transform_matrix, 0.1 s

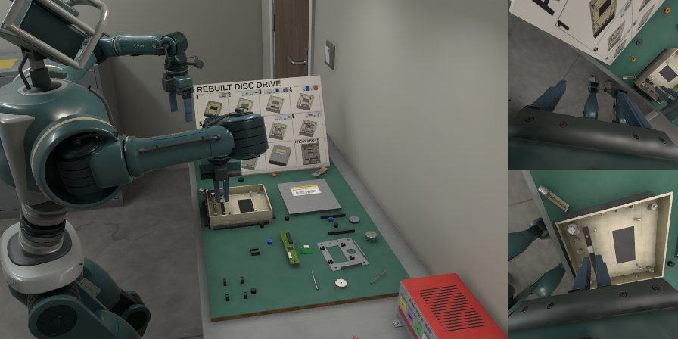R 411 -47 65, 1 1 -100, 93 -36 0, 11. L 416 225 226, -1 0 -100, 6 -100 0, 95. Base. Camera -63 -1109 762, 42 78 -47, 87 -49 -3
right matrix: 0.357 0.934 0.007 0.411 0.934 -0.357 0.014 -0.047 0.016 0.002 -1.000 0.065; gripper: 0.011
left matrix: 0.998 0.056 -0.005 0.416 0.056 -0.998 -0.004 0.225 -0.005 0.003 -1.000 0.226; gripper: 0.095
base: 0.000 0.000 0.000

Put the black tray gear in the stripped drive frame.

right matrix: 0.437 0.899 0.009 0.419 0.899 -0.437 0.013 -0.085 0.016 0.002 -1.000 0.087; gripper: 0.035
left matrix: 0.983 0.186 -0.005 0.428 0.186 -0.983 -0.004 0.195 -0.005 0.003 -1.000 0.200; gripper: 0.055
